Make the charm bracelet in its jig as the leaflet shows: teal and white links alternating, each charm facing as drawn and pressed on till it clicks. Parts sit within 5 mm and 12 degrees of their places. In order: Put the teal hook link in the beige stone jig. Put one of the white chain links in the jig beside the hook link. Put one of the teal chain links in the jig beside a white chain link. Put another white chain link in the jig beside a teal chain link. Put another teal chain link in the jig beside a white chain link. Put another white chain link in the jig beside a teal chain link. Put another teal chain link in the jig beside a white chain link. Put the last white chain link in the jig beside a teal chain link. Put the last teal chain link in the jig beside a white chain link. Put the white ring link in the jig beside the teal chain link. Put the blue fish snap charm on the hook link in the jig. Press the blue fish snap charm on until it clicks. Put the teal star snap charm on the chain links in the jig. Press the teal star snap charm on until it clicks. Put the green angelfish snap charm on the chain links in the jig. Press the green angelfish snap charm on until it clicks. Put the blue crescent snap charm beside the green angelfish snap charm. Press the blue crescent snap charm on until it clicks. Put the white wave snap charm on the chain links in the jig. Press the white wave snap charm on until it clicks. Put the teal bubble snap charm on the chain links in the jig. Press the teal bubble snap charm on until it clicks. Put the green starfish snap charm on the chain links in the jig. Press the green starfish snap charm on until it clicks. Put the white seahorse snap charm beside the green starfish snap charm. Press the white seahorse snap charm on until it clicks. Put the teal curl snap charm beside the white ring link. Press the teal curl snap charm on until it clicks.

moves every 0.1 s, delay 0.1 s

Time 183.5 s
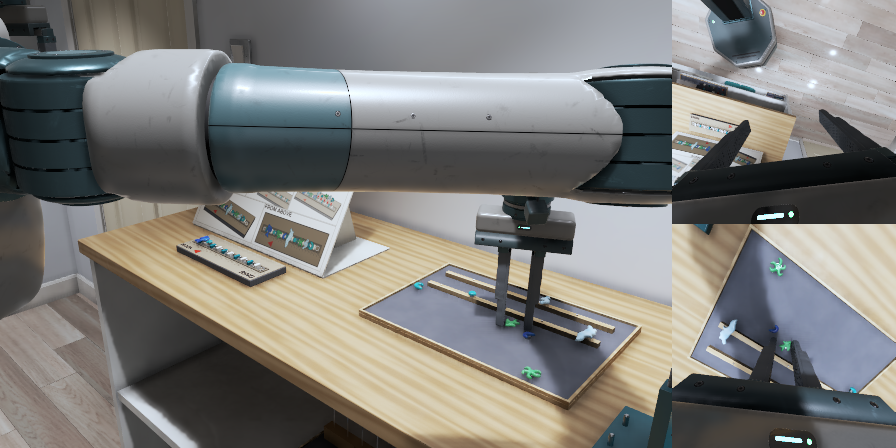C520 R567609443500600500405500532028e557521360 L363539514500600500406500534128e282490496

hold
hold
R498498500
hold
hold
R498499500
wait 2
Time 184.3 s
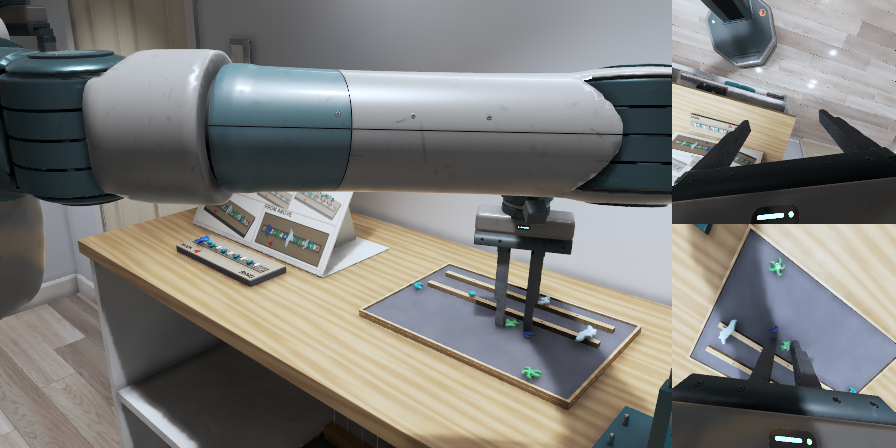C520 R566609443500600500405500532028e557521360 L363539514500600500406500534128e282490496

hold
R499498499500500500472
hold
hold
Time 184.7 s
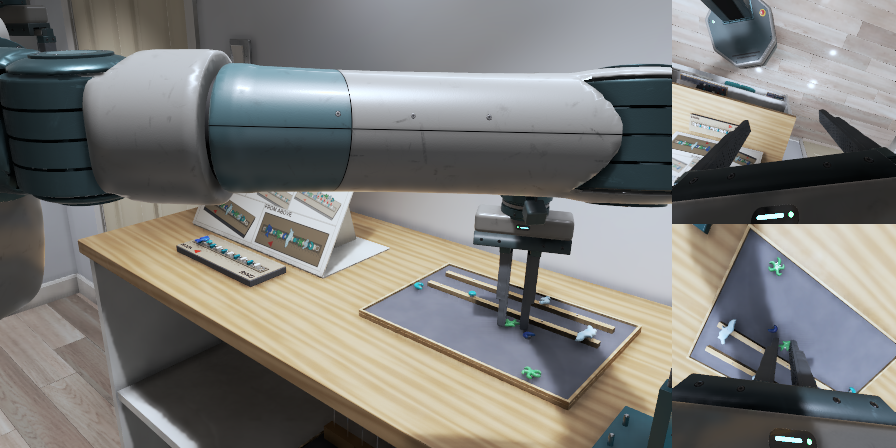C520 R566609443500600500405500532020e557521361 L363539514500600500406500534128e282490496

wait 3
R499491500
R497483499500501500500
R486477497500505500500
R472476495500510500500
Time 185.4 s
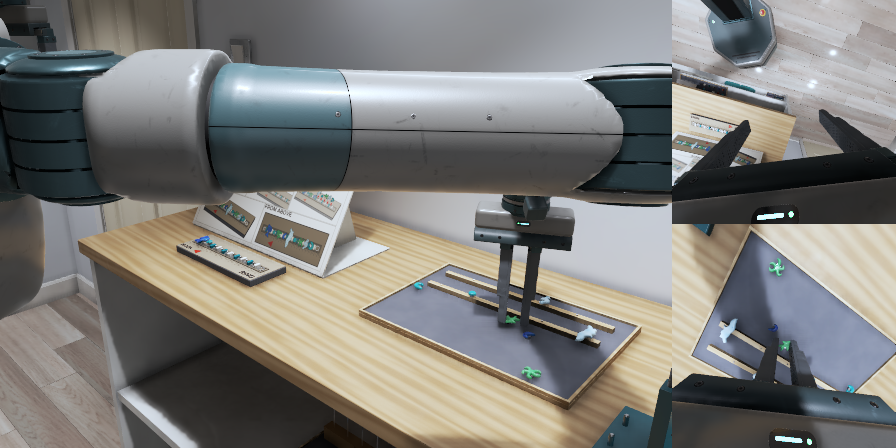C520 R566607443500600500405500533020e557521360 L363539514500600500406500534128e282490496

R456480501500517500500
R445485509500522500500
R439491517499524500500
R438494522499525501500e502497535
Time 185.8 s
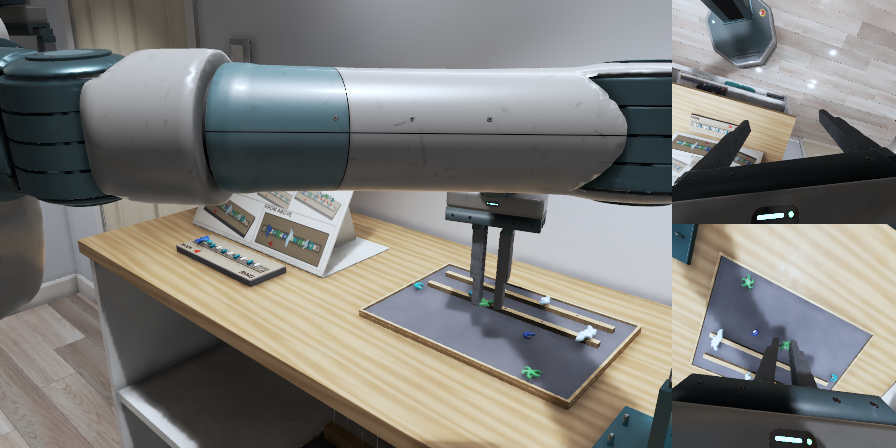C520 R554600444501600501413500549020e556520359 L363539514500600500406500534128e282490496

R438496526500526501500e500496541
R439496527500526501500e498496545
R439497527500526501500e497498548
R440497528500526501500e494499554
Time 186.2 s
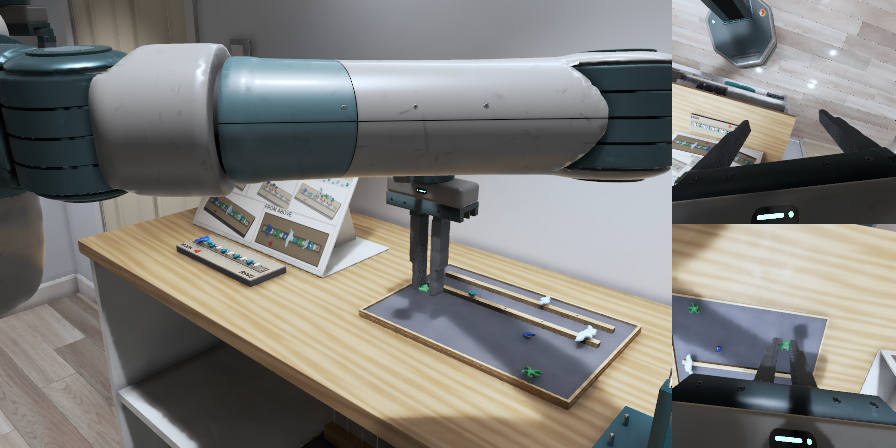C520 R533599452501600500431501573020e557519372 L363539514500600500406500534128e282490496

R440497529500526500500e492497555
R440497531501525500500
R441498531501525500500
R441498531501526501500
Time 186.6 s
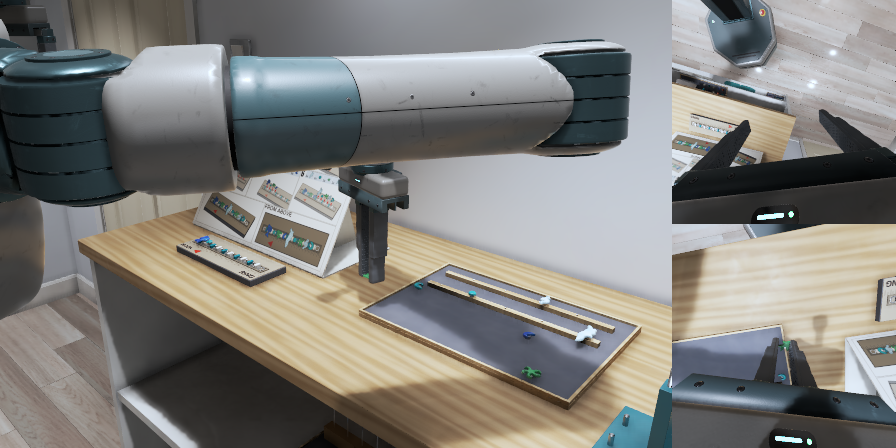C520 R512598463501600500457501590020e554518391 L363540514500600500406500534128e282491496

R442499531500526501500
R442499532500526501500e474500562
R443498533501526500500e470499561
R443499534501526500500e468500559
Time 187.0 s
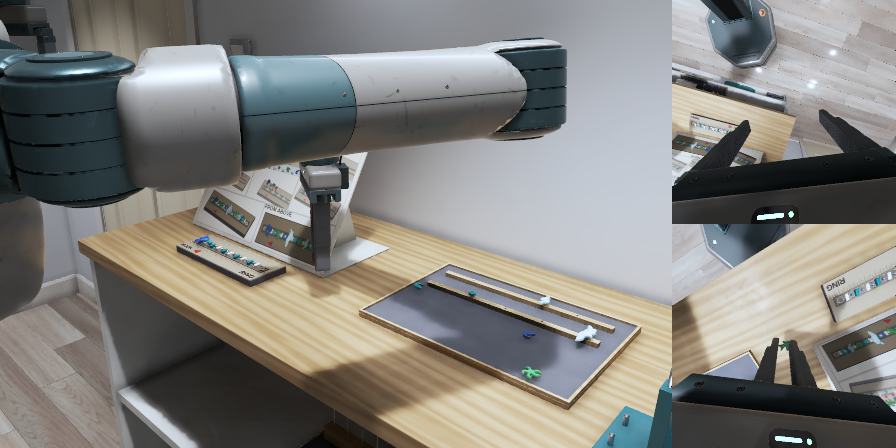C520 R492598474500600499486501599020e547518412 L363539514500600500406500534128e282490496

R443500534501526500500e465501556
R444499535501525501500
R444500535501525501500
R445500536501525500500
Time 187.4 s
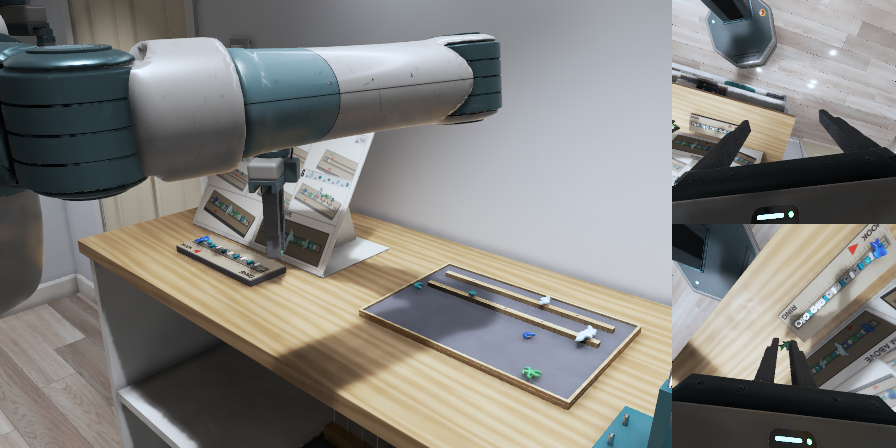C520 R472598487500600499517500599020e536518432 L363540514500600500406500534128e282490496

R446500537501526500500
R447501538501526500500
R449502539501526500500
R453504540501525501500e450505537 Le503501501
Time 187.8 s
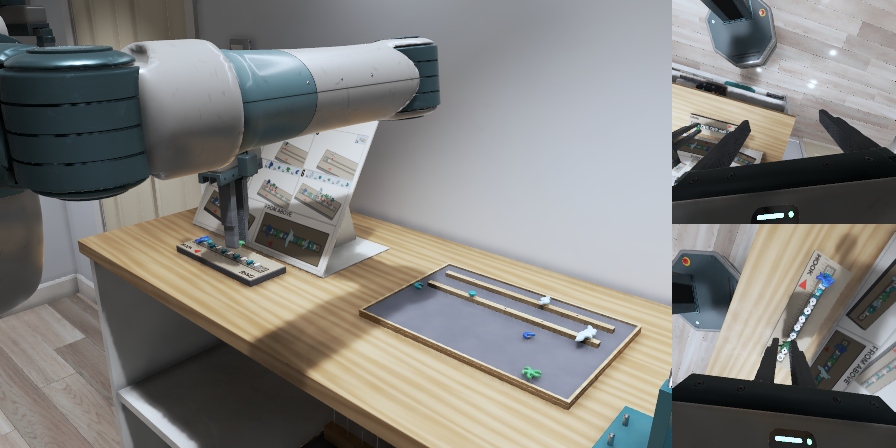C520 R454598500501600499546500589020e520519449 L363540514500600500406500534128e282490496

R466507538501525501500
R480510533501525500500
R493510522501521500500
R501508513501515500500
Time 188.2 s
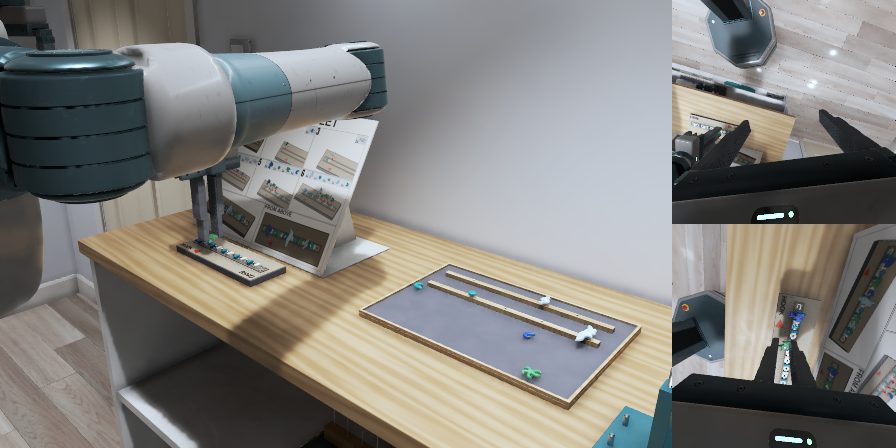C520 R440601514500600499571501570020e505521460 L362540514500600500406500534128e282490496

hold
R503501501501503500500
R501500499
hold
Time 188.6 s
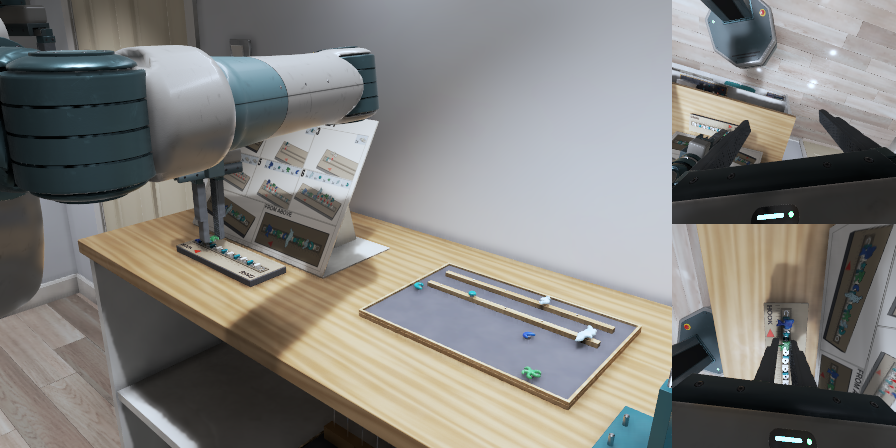C520 R440603517500600500580500560020e503523461 L363539514500600500406500534128e282490496

hold
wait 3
R501499498
R502499498
hold
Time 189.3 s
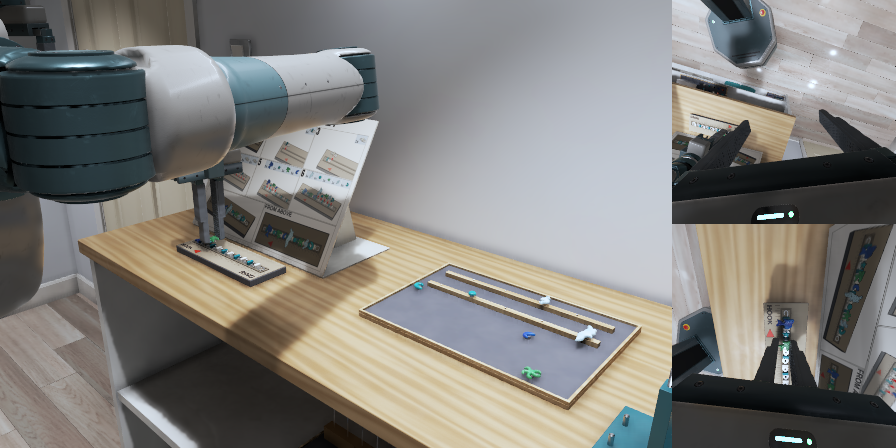C520 R440603517500600500580500560020e503523461 L363540514500600500406500534128e282490496

hold
hold
R501501499500501500500
R500502499
R500504499
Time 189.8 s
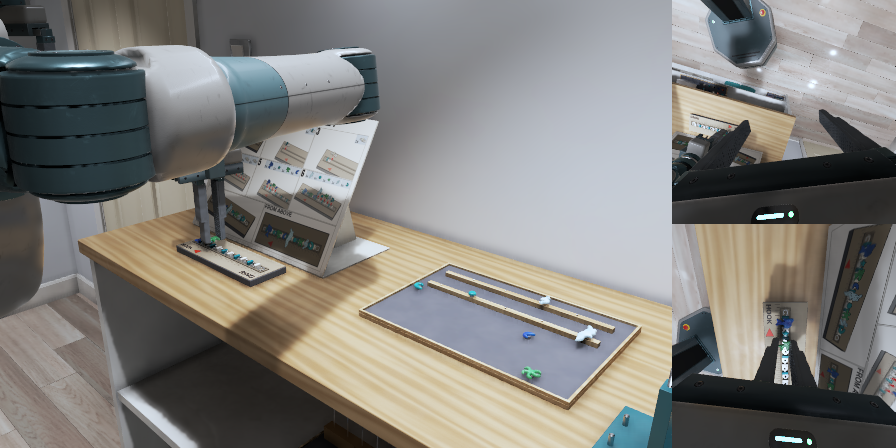C520 R441603517500600500580500560020e503523461 L363540514500600500406500534128e282490496

R500505499
R500505499
R500504499
R501502499
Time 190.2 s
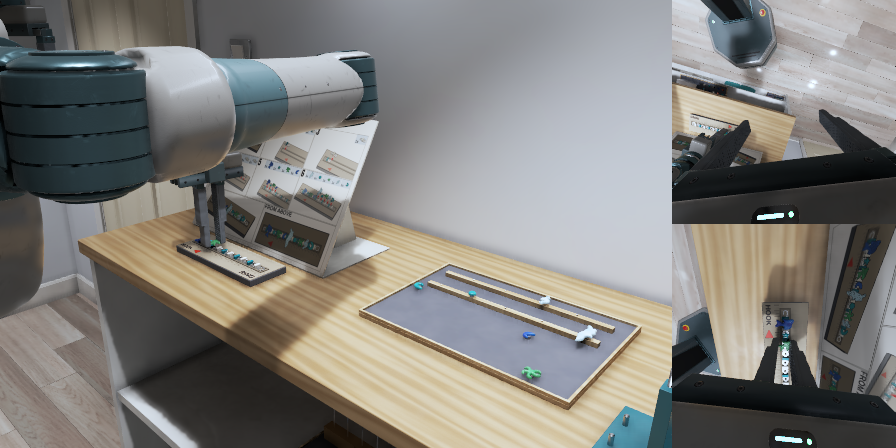C520 R441605517500600500580500560020e503524461 L363540514500600500406500534128e282490496

hold
hold
R501500499500500500510
R501499499500500500508
hold
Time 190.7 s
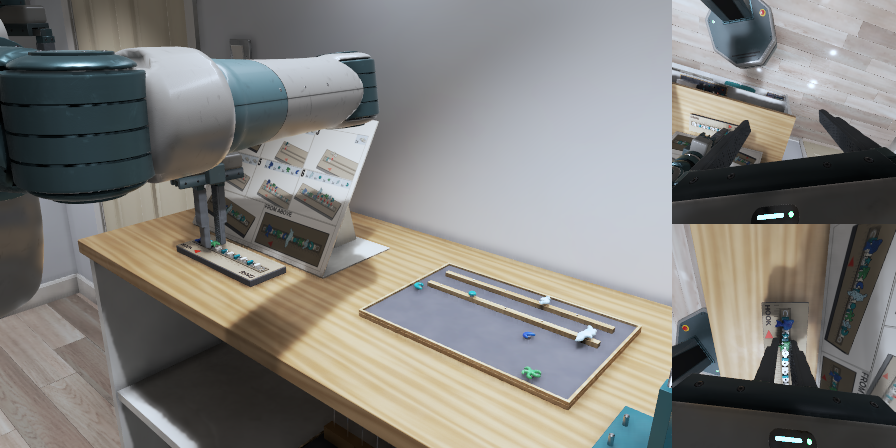C520 R441606517500600500580500560022e503525461 L363540514500600500406500534128e282490496

hold
R500496499
R500493498
R500493498
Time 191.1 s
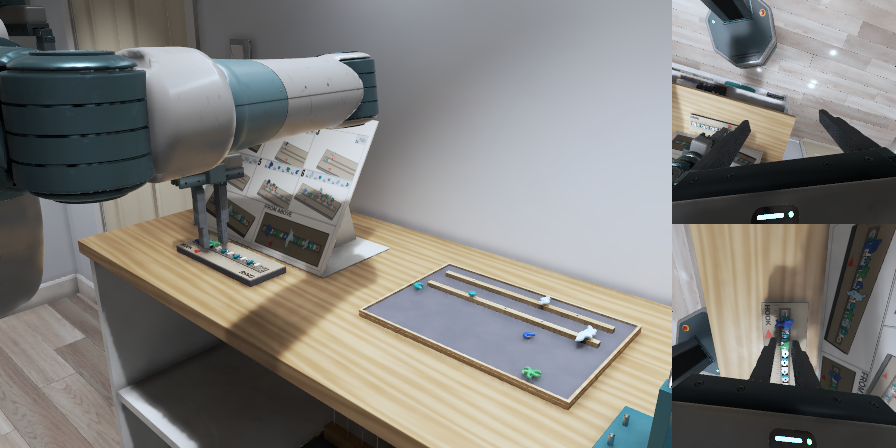C520 R441605518500600500580500560028e503524461 L363540514500600500406500534128e282490496

R500495498
hold
hold
hold
R502499497500500500472
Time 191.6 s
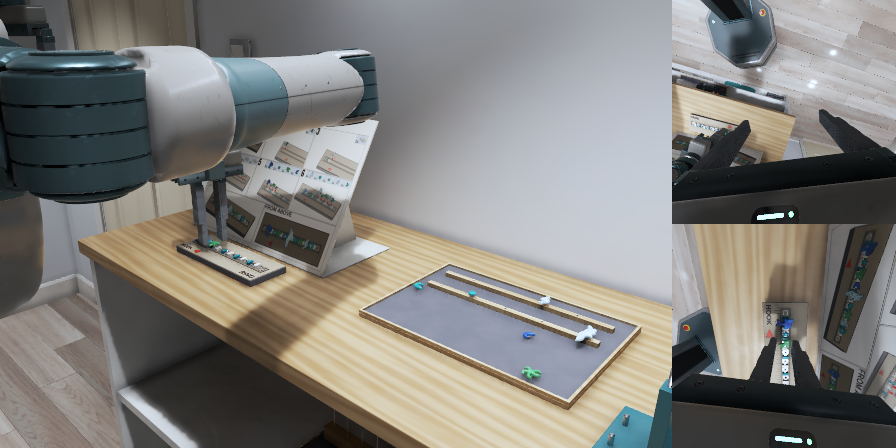C520 R441604517500600500580500560028e503524461 L363540514500600500406500534128e282490496

R504500496
R504504496
R503509497
R501513498
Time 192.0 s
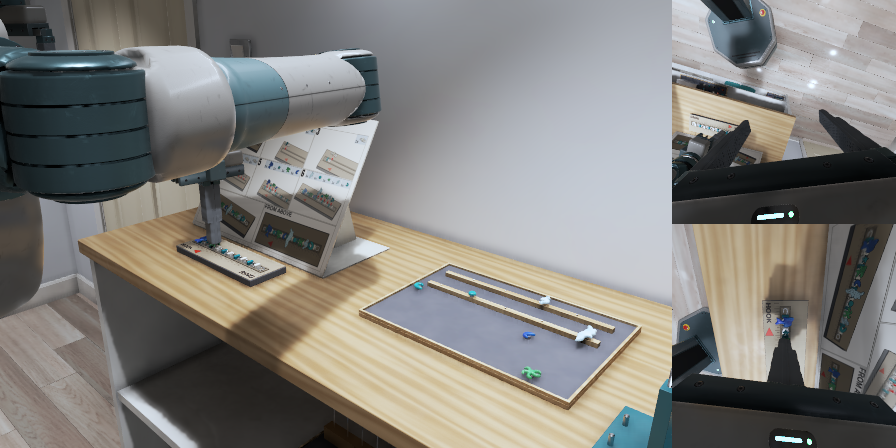C520 R441604517500600500580500560000e504524460 L363540514500600500406500534128e282490496

R501516498
R501516499
R502514499
R502505499
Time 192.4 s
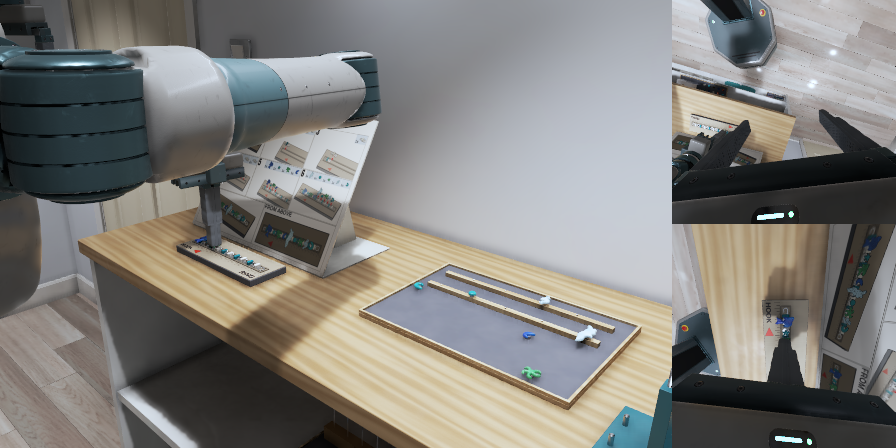C520 R441605517500600501580499560000e504525460 L362539514500600500406500534128e282490496

R502497499
R502495498
R501495498
hold
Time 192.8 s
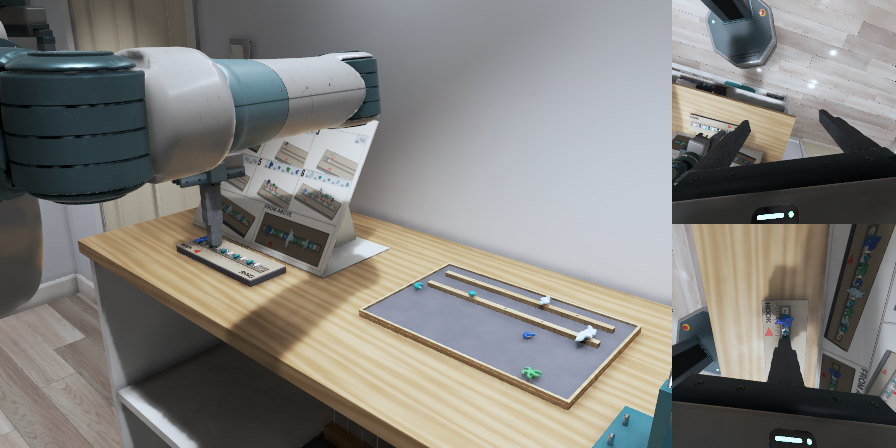C520 R442605517500600499580500560000e504524460 L363540515500600500406500534128e282490496

hold
hold
hold
R503493494500501500524
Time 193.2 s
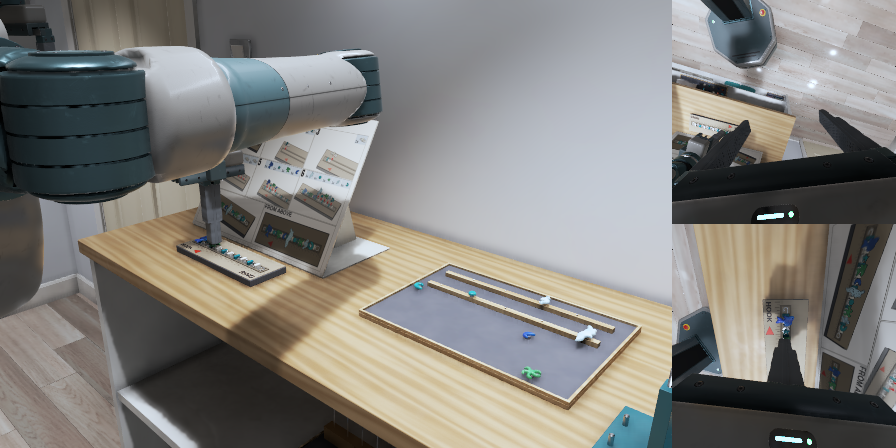C520 R441604516500600500580500560000e504524460 L363539514500600500406500534128e282490496

R506487487500502500500
R518484477501504500500
R531487468500505500500
R544491462500505500500
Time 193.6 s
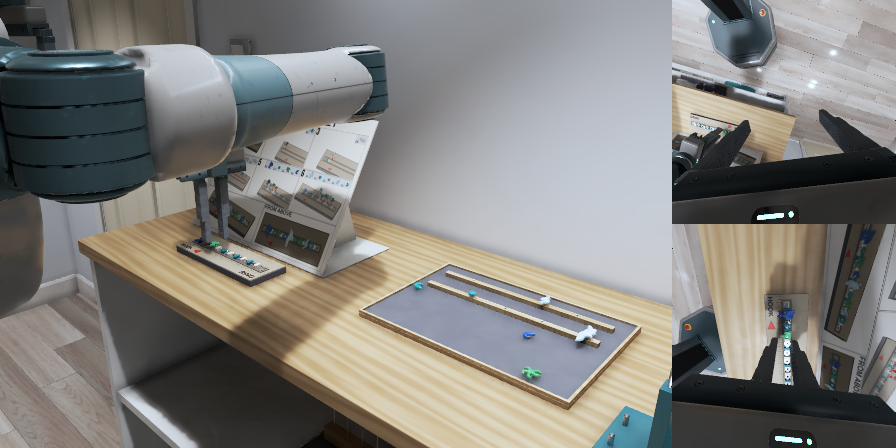C520 R443601513500600500582500558024e508522458 L363540514500600500406500534128e282490496

R552494458500505501500
R556496457500505501500e550496456
R557497458499505500500e547496452
R558498458499505500500e544496450
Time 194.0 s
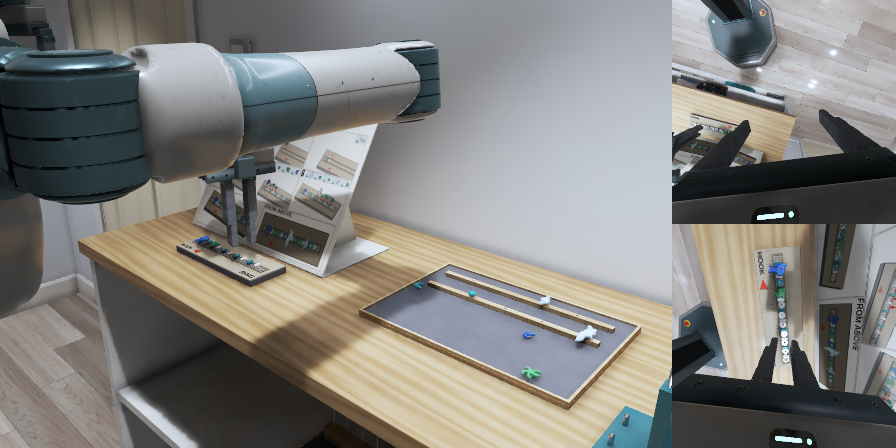C520 R460599500500600501585500553024e525520445 L363539514500600500406500534128e282490496

R558499459499505500500
R559499459499505500500
R559499460499505500500
R559500460500505499500
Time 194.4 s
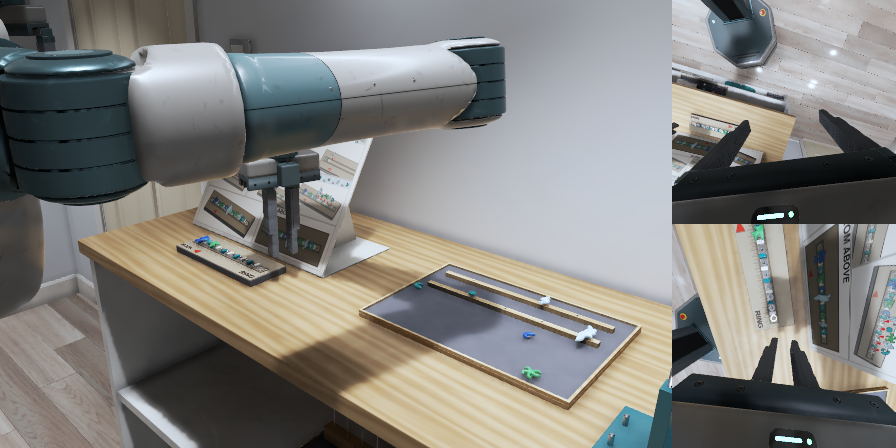C520 R480598486500600500588500548024e540519426 L363539514500600500406500534128e282490496

R559500460500505499500e528500439
R559500460500505500500e524498439
R559500461499505500500
R559500461499505500500
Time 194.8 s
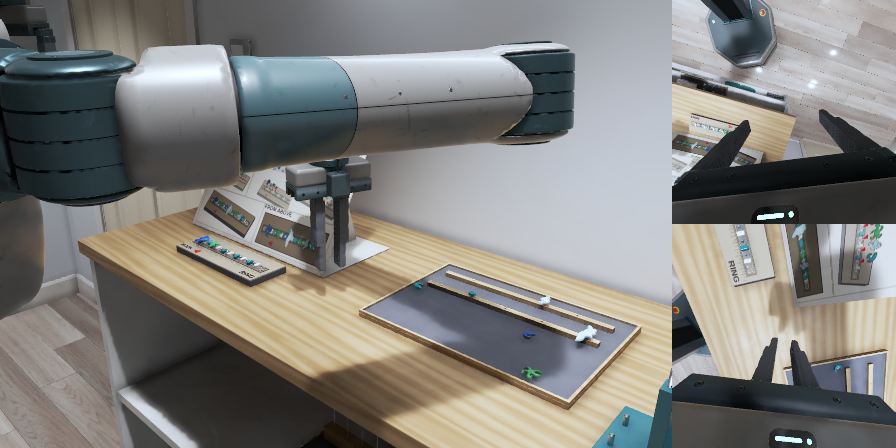C520 R501598472500600501591500542024e551519403 L363539514500600500406500534128e282490496

R559501462499506499500
R560501462500506499500
R560501462500505499500
R560501462500505500500
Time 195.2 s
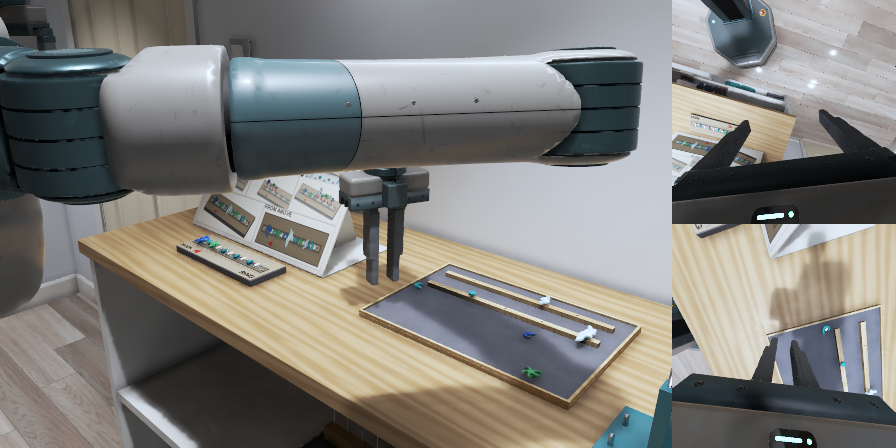C520 R521599459500600500593500536024e556519381 L363539514500600500406500534128e282490496

R560501463500505500500
R560501464500505500500
R560502465500505499500
R560504466499505499500
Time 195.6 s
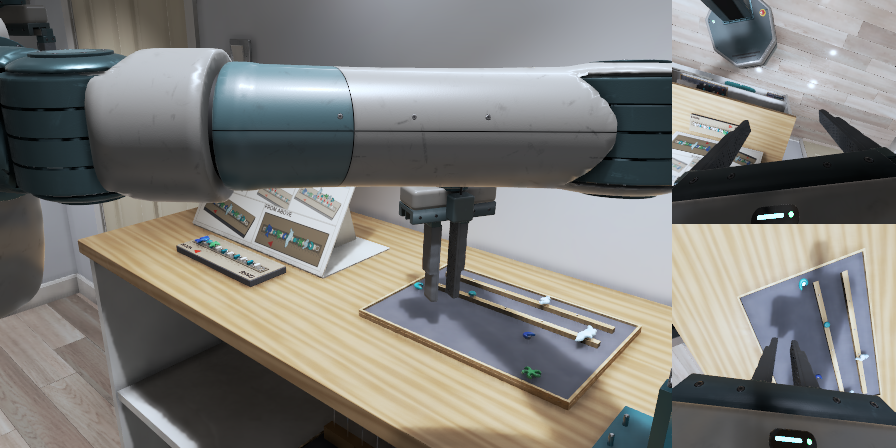C520 R542600446499600501595501530024e557520362 L363539514500600500406500534128e282490496

R559505468499505499500
R552507475500506499500
R542509482500505499500
R527510491500504499500
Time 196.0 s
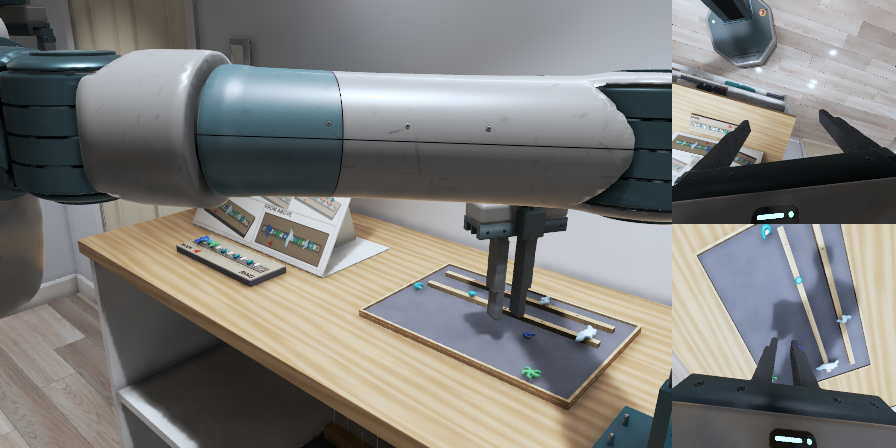C520 R565602434499600500597501523024e555521350 L363539514500600500406500534128e282490496

R515509497500503499500
hold
R501502501
hold
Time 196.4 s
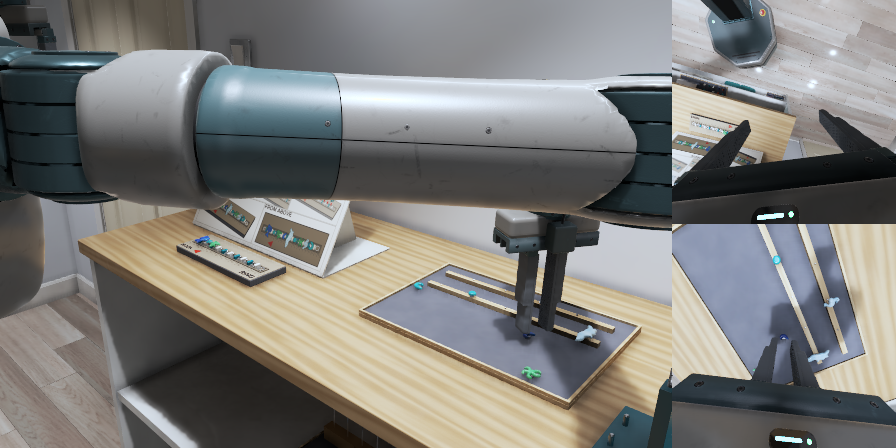C520 R570605433500600500598500520024e555522350 L363539514500600500406500534128e282490496

hold
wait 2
R498498500
R497498500
R497498501
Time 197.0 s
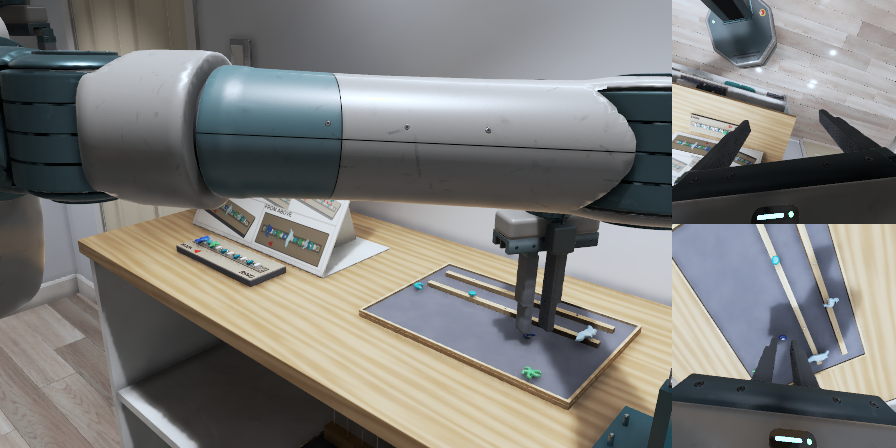C520 R570605433500600500598500520024e555522350 L363539514500600500406500534128e282490496

hold
hold
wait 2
R499500499500501500500
R499501499
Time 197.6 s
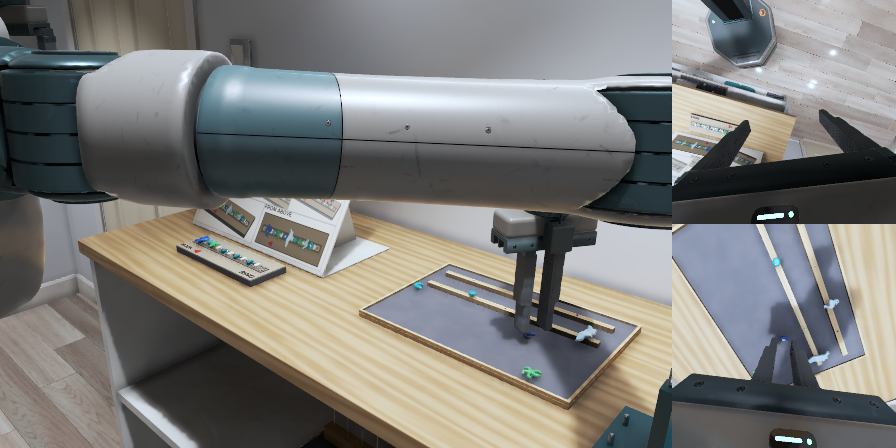C520 R570605433500600500598500520024e555522351 L363539514500600500406500534128e282490496

R499503499
R499505499
R499506499
R499506499
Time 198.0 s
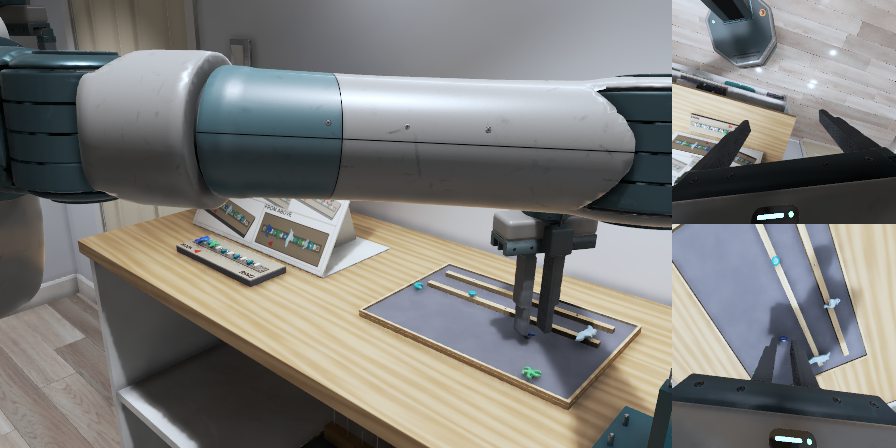C520 R570606433500600500598500519024e555522351 L363539514500600500406500534128e282490496

R499505499
R499504499
hold
hold
